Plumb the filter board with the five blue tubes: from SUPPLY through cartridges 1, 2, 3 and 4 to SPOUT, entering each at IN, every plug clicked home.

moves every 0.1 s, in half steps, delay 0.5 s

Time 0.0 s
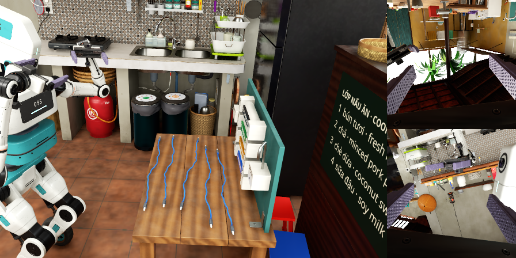C526 R364596559512507599409461514128e338663475 L384605626541507409590511541128e366671713

hold
R500494500 L500494500
R500480500e500480500 L500480500e499480502
R500464500e500464500 L500464500e500466500
R498456499e500456500 L500456500e500456500
R500454500e502456501 L500454500e499454502
R500458500e500458500 L500458500e500458500
R500472500e496472499 L500472500e503474493
R500490500 L500490500
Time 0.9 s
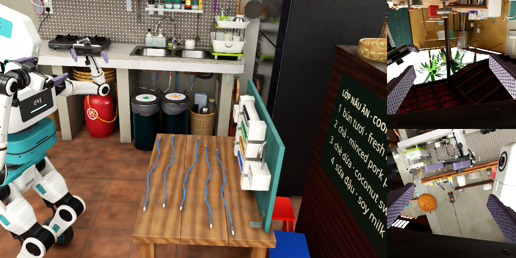C526 R364592559512507599409461514128e339658475 L384601627541507409590511541128e366666714

hold
L500500500
hold
hold
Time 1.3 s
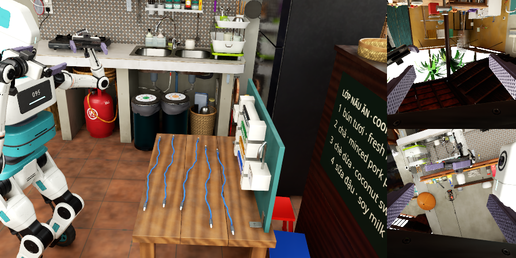C526 R364583559512507599409461514128e339649475 L384592627541507409590511541128e366657713

B501500500
B506500502
B515500506
B526500510
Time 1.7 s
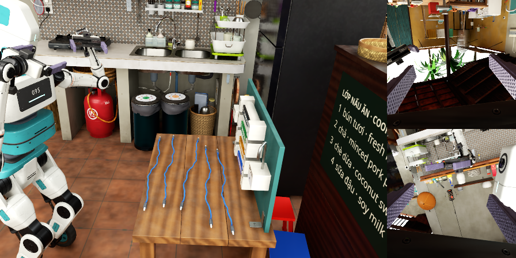C526 R364583559512507599409461514128e338649475 L384592627541507409590511541128e366657713

B536500513
B544501516
B552501519
B558501521
B562501522
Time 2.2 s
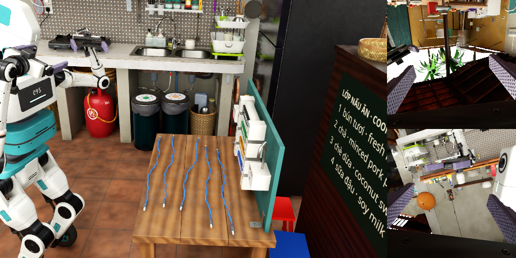C526 R368583559511507599409461513128e347649474 L387592627542507410590511543128e370657713

B564502523
B566502524
B566501525
B564501524
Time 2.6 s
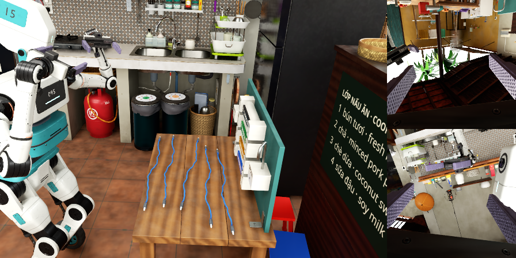C526 R390583558506507600408461508128e375649472 L406592626547507412587511547128e385657711

B560501522
B555501520
B549501518
B542501515
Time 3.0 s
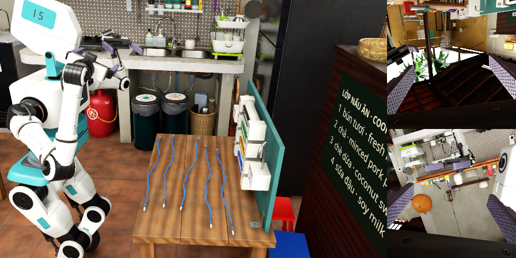C526 R421583558499507600408461502128e413649472 L432592628553507416584511554128e405657711

B533501512
B523500509
B512500505
hold
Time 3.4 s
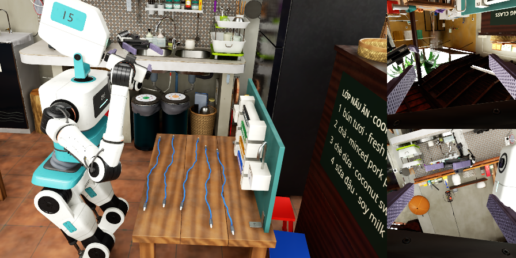C526 R449583560492507599408461495128e445649473 L455592630559507419580511559128e421657712

hold
hold
hold
hold
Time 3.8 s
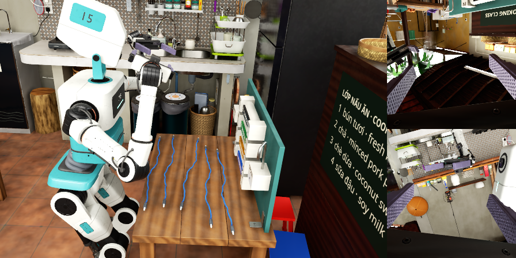C526 R464583563488507599408461492128e459649475 L467592633561507421578511562128e429657712

hold
R507516492493498497460 L508516497507502503460
R519536484485496494460 L519534494516504504460
R528552476478494492460 L528548493524506505460
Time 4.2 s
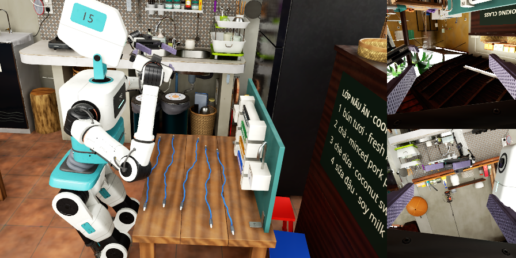C526 R463583563489507599408461492128e459649475 L467592633561507421578511562128e429657712

R533564470470492489460 L533558493529508507500
R535572464466492487460 L535566492533508508460
R538576463466492487460 L535570492536508507460
R540576462466492487472e495480490 L537570493536510507460
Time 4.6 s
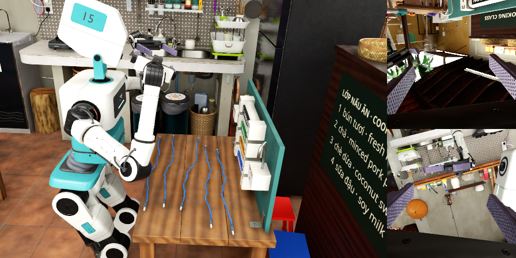C526 R465587561487513598407463493124e459649475 L469596632560513421579509561128e428657713

R540578462466492487500e484470475 L537570493535510509473
R539578459466492487500e477462466 L537572493535508509500e502448507
R540576457467492485500e475458469 L539572493536508507500e539472493
R544576457467492485500 L541572494534508506500
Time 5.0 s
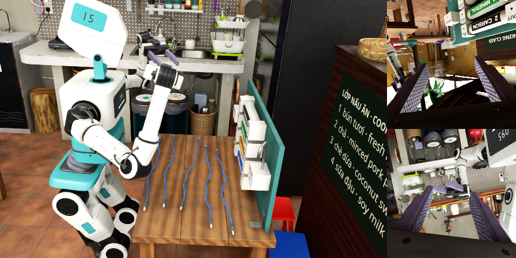C526 R473602553483536592405470495044e459646474 L476610630553535423582498556059e425652715

R544576457466492487500 L541572494533508508500
R541576458466490487500 L538572495535510509500
R542576456466490487500 L538570495536510507500
R542576456467492485500 L538570495536508507500
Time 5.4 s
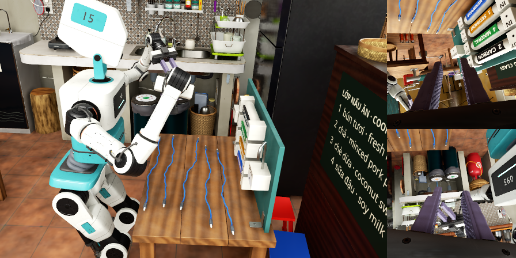C526 R482619544482560578403478495035e454639468 L485626628545558432587489548032e427642716

R542574456467492485500 L537570497536508507500
R545572455466490487500 L537568497536510507500
R545572455466490487500e463406473 L539566498533510508500e542484467
R545572455467490485500e468416477 L539566498533508508500e537470471
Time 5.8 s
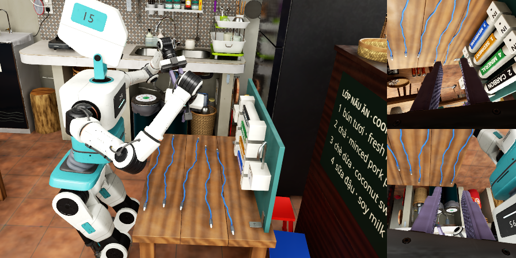C526 R491636534483579559401485492035e456637469 L494642627536577447591483537032e443643709

R549580444463492484500e486456492 L539564500534508506500e535466470
R548576447466492487500e506498507 L539564498534510506500e537466465
R547572456468490488500 L541566498536510507500e539466459
R547568456466490487500 L541564498536510507500e542474452
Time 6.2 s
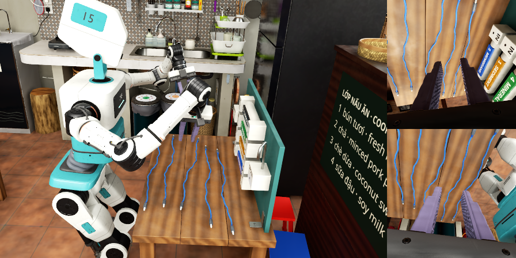C526 R500652526487592537401492487035e454629467 L502657626528590467595480525032e455642700

R544568457466490487500e507502509 L539562498534510506500e539476446
R547568456467490485500e513516511 L539562498533510508500e537480441
R549564456466490487500 L540560500533510508500e537488435
R549564456468490488500 L543560499534510506500e535488430
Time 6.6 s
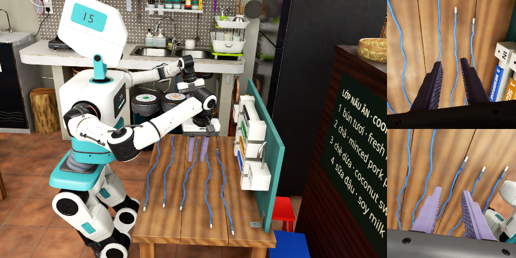C526 R511669514495599511402497481035e453624468 L511672626520598491597481512032e463635692

R550566457468490488500 L543560499534510506500e534494421
R552564458466492487500 L544558497534510506500
R554564458466492487500 L546560498533510508500
R555562461468490488500 L545560500533510508500
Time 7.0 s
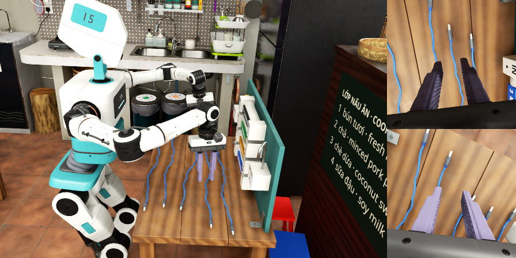C526 R521684504504599485404500473035e457627471 L520685625514598516599485500032e472631678

R549558465472490489500 L539556500531510508500
R534546479478494490500 L526542499522508504500
R517530489486496492500 L511530500515504501500
R505512498 L502516501506502500500
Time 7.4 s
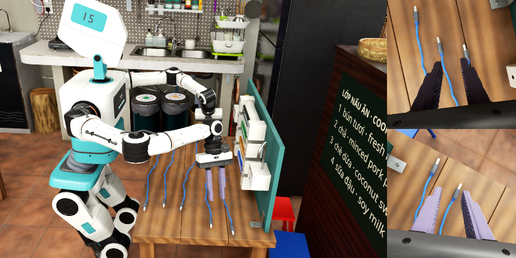C526 R532698494514591462406500467035e462632477 L530699625510591541599493490032e479632658

hold
hold
hold
hold
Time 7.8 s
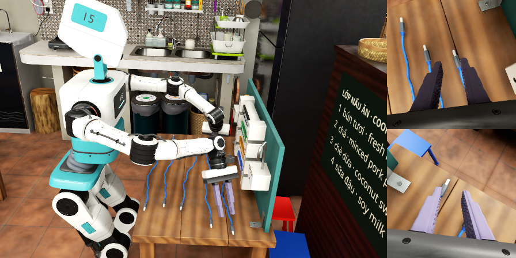C526 R540708489522582447408500461035e465637482 L536708626509582556599500484032e480638642

R514518497 L511518500500498500500
R529536496500502500500 L521534501500496500500
R528544493 L520544503
R518542492 L512544509498498499500
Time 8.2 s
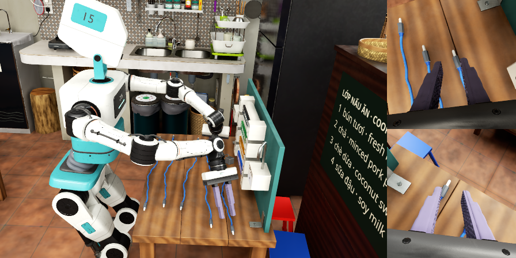C526 R540709489522582447408500461035e465637482 L536709625509582557599500483032e480638642

R507534492 L503536508
R504524495 L502524505
R503514497500500500500 L500516504
R501508498 L501508503
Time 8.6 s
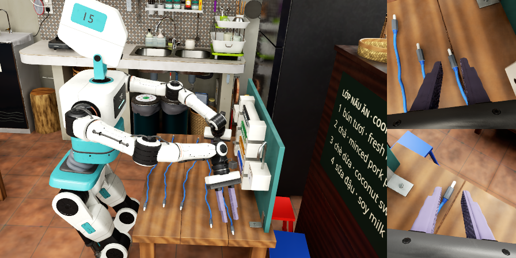C526 R545715488521582447407500462035e468640486 L540715626508582557599500485032e480642637

hold
hold
R501504498500500500465
hold
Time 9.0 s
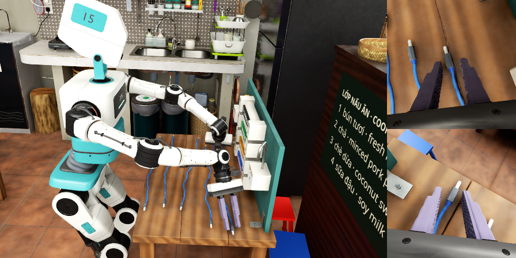C526 R546721486522582447407500462035e468644488 L540721627508582556599500486032e479646636

L501504503
hold
R500504500
hold
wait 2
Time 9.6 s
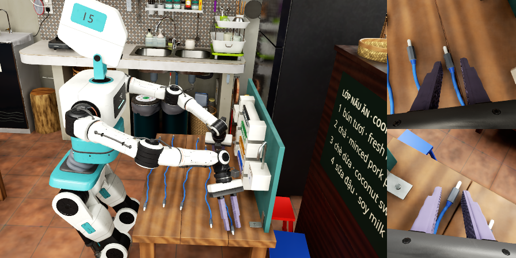C526 R546721486522582447407500462025e468644488 L540721627508582556599500486032e479646636

L501504503500500500468
hold
hold
hold
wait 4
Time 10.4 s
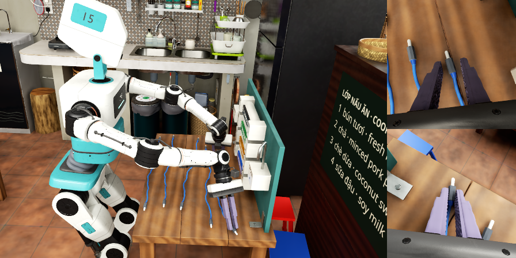C526 R546721486522582447407500462012e468644488 L540721627508582556599500486032e479646636

R502492501501494496500 L502490501501506498500
R503476503504486491500 L502476501499510497500
R506460507506480485500 L503460503498514499500
R506454513508476479500 L503452508496518499500
R503450525508472478500 L502446518497524497500
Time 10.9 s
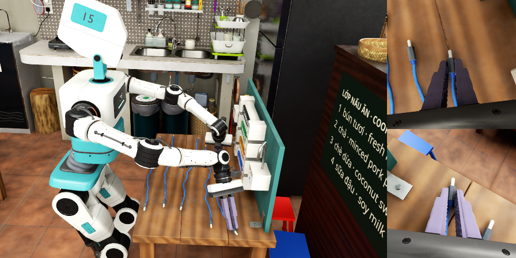C526 R546721486522582447407500462012e468644488 L540721627508582556599500486012e479646636

R500444540510472480500 L500438528497526497500
R495444564511474481500 L500432539495528496500
R494448583511474481500 L501434543495532496500
R496456597511474483500 L500442539495532496500
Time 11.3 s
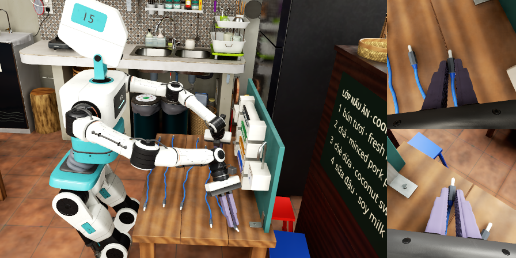C526 R547715488535581453413509452012e462639477 L541714628514583555597498477012e480640645

R497464606512476485500 L501452532497532497500
R497474610514478486500 L502460529497532497500
R496478612516476487500 L502466524495530496500
R494482611515476489500e516498519 L501470520495530496500
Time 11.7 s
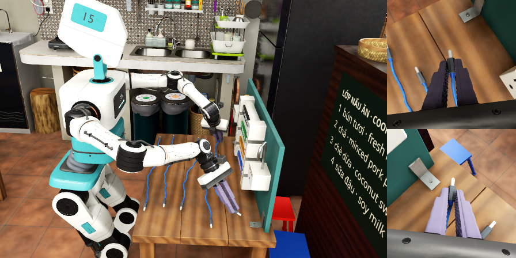C526 R547703499556576468428527436012e455636469 L541700635528583547590494457012e477629665

R494484611514476490500e521498525 L502472518495530496500
R496484614514476492500 L502474518495530496500
R496486614515476493500 L500476517496530499500
R494486613515476495500 L501476513496530499500
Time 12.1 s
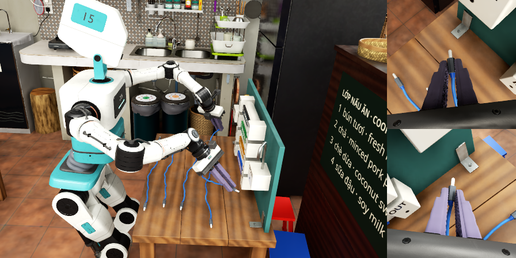C526 R546695523569571487444541428012e457636471 L541690642542584536576489436012e470624681

R493488610515476495500 L501478513495530496500
R493488610514476497500 L500480513495530496500
R492488612513476499500 L500480511494530498500
R492490612513476499500 L501480509494530498500
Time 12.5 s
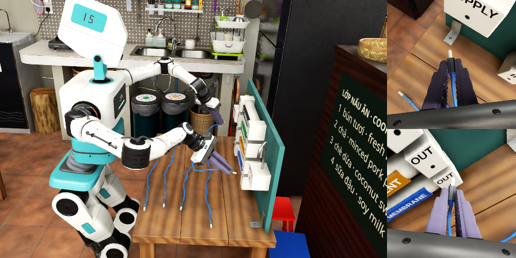C526 R545692547575566507461552424012e462637477 L542684646551583521559485421012e461623693

R492490612513474500500e522504549 L500482511495530496500
R493488610510474502500e521498551 L499482508495530496500
R492490606510474502500e521494553 L500486506494528498500
R500496592508476501500 L506492507496526499500
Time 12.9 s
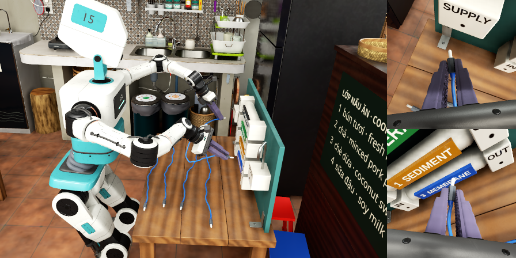C526 R544689573573562528477561425012e467639486 L542679649556583506538481410012e453624702

R507496571506480502500 L514494503497522497500
R511502545503486503500 L517500500499514497500
R513504522504492501500 L517506500500508500500
R510502508
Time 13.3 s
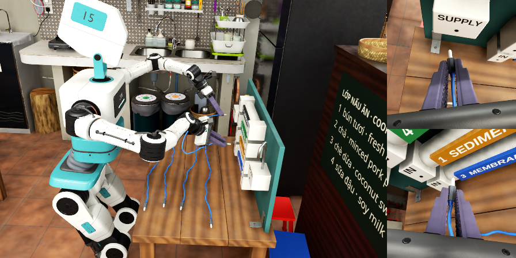C526 R542687597566559547491568427012e472639497 L542675651558581489516476404012e446625707

L503502499
hold
hold
hold
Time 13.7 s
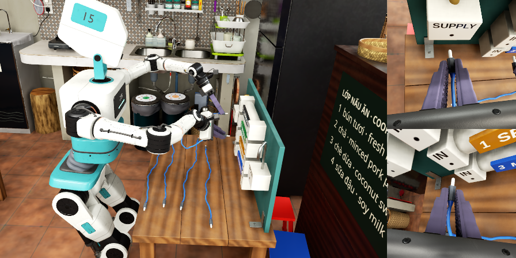C526 R544686611558558557499570429012e475638505 L545674651557580480502474403012e445626708

hold
hold
L498500499
hold
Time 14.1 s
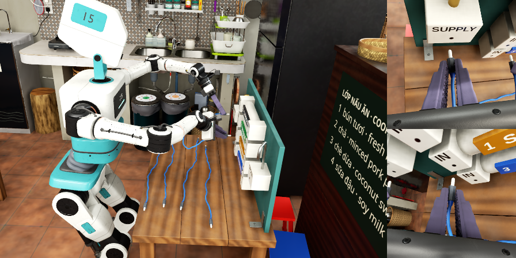C526 R545686612558558558500571430012e475639505 L546675651556580479501474403012e446626707

hold
hold
R512498502 L512500496499500497500
R525498503497500501500 L524500492500502496500
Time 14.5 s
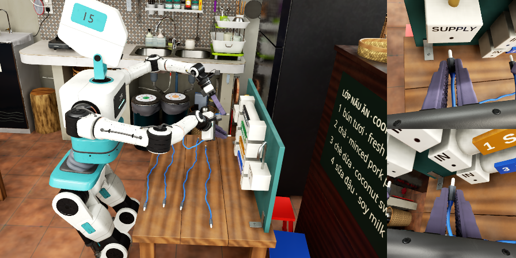C526 R545687612558558558500571430012e475639505 L545675651556580479501474403012e446626707

R526498504 L526502493
R523498502 L522500498
R519498501 L518498498
R515500501 L515498499
R511500500501502498500 L513500500501498498500
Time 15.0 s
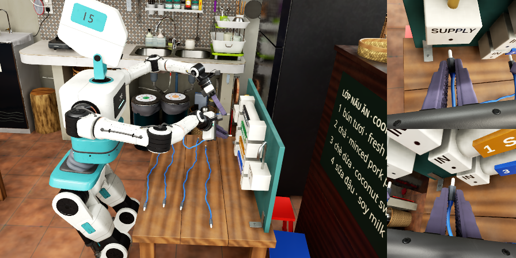C526 R547686612557558557499570429012e475638507 L548675650557579479500474403012e447627706

R510498497 L510498502
R509498499 L508496501
L508496501499500497500
hold
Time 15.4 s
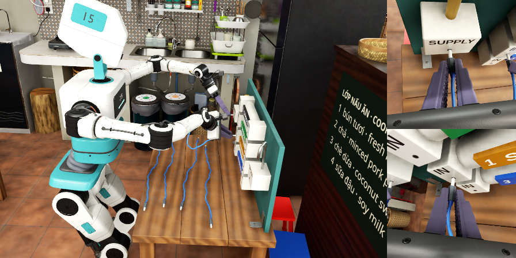C526 R552686612557559557499570429012e476637509 L552675650557579479500474403012e450627704

hold
R509500499 L518496503
R511500498 L531494503500498494500
R513502499 L535492503501498492500
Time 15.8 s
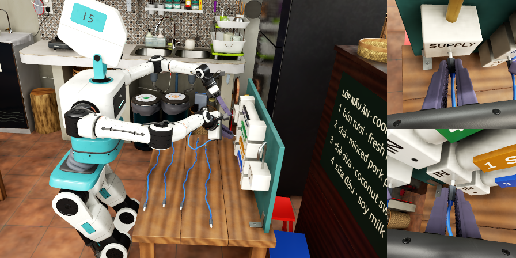C526 R552686612557559557499570429012e476637510 L553675650557579479500474403012e451627704

R513504499 L539490504500498489500
R515504499 L543488505500496489500
L543486505
L541488505499496485500
